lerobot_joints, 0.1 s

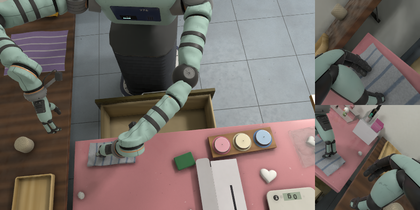R joints 103 82 -67 107 103 -75 68, 612 -220 568, -1 11 -99, 98 17 0, 46, tips 13 10 105, 18 68 105, 4 68 105. L joints 100 20 -59 39 122 -77 -28, 681 -52 429, 0 -1 -100, -14 99 -1, 45, tips 13 -10 104, 18 -68 105, 3 -68 105. Torso joints 99. Base. Camera 850 174 1364, -37 -7 -93, -9 100 -4
{"right_j1.pos": 102.8, "right_j2.pos": 81.6, "right_j3.pos": -67.3, "right_j4.pos": 107.3, "right_j5.pos": 102.7, "right_j6.pos": -74.8, "right_j7.pos": 67.7, "right_grip.pos": 57, "right_thumb_x.pos": 12.5, "right_thumb_y.pos": 10.0, "right_thumb_z.pos": 104.6, "right_index_x.pos": 17.9, "right_index_y.pos": 68.5, "right_index_z.pos": 105.3, "right_middle_x.pos": 3.6, "right_middle_y.pos": 68.2, "right_middle_z.pos": 105.3, "left_j1.pos": 100.1, "left_j2.pos": 19.7, "left_j3.pos": -58.8, "left_j4.pos": 38.9, "left_j5.pos": 122.3, "left_j6.pos": -76.9, "left_j7.pos": -28.0, "left_grip.pos": 56, "left_thumb_x.pos": 12.7, "left_thumb_y.pos": -10.2, "left_thumb_z.pos": 104.2, "left_index_x.pos": 17.9, "left_index_y.pos": -68.3, "left_index_z.pos": 105.3, "left_middle_x.pos": 3.3, "left_middle_y.pos": -68.1, "left_middle_z.pos": 105.0, "t1.pos": 99.1, "forward.pos": 0.0, "left.pos": 0.0, "turn_left.pos": 0.0}

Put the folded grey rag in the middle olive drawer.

{"right_j1.pos": 102.8, "right_j2.pos": 81.5, "right_j3.pos": -67.3, "right_j4.pos": 107.2, "right_j5.pos": 102.8, "right_j6.pos": -74.9, "right_j7.pos": 67.7, "right_grip.pos": 57, "right_thumb_x.pos": 12.6, "right_thumb_y.pos": 10.0, "right_thumb_z.pos": 104.6, "right_index_x.pos": 17.9, "right_index_y.pos": 68.5, "right_index_z.pos": 105.3, "right_middle_x.pos": 3.9, "right_middle_y.pos": 68.1, "right_middle_z.pos": 105.2, "left_j1.pos": 100.0, "left_j2.pos": 19.6, "left_j3.pos": -58.8, "left_j4.pos": 38.7, "left_j5.pos": 122.2, "left_j6.pos": -76.8, "left_j7.pos": -28.2, "left_grip.pos": 45, "left_thumb_x.pos": 12.7, "left_thumb_y.pos": -16.2, "left_thumb_z.pos": 104.2, "left_index_x.pos": 17.9, "left_index_y.pos": -63.3, "left_index_z.pos": 105.3, "left_middle_x.pos": 3.3, "left_middle_y.pos": -63.1, "left_middle_z.pos": 105.0, "t1.pos": 98.8, "forward.pos": 0.0, "left.pos": 0.0, "turn_left.pos": 0.0}
